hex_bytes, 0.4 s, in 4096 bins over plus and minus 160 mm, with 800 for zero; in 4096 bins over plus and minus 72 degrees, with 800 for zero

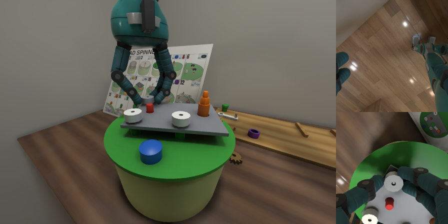R -43 63 219, -1 100 -1, 91 1 42, 19, tips 0 -19 145, 12 15 145, -12 20 146. L -437 -86 -104, -1 100 1, 95 0 30, 112, tips 0 65 146, 12 -64 147, -12 -64 147. Base. Head -18 24. Camera 216, 0 41 91, 100 0 0

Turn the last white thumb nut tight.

8027FE75A800800800D1B80080080080080C80080081D8038008008008008008001BD800800800800800800800800800800800800800800
